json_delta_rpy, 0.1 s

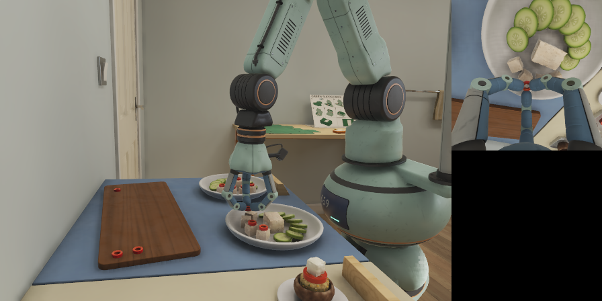R 361 158 49, 0 0 -100, 13 99 0, 11, tips 0 -14 132, 12 6 132, -12 6 132. Base. Camera 525 780 309, -17 -96 -20, -98 17 3

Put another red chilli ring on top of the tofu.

{"arm": {"position": {"x": -0.3, "y": -0.9, "z": -4.0}, "grip": 0.00}}
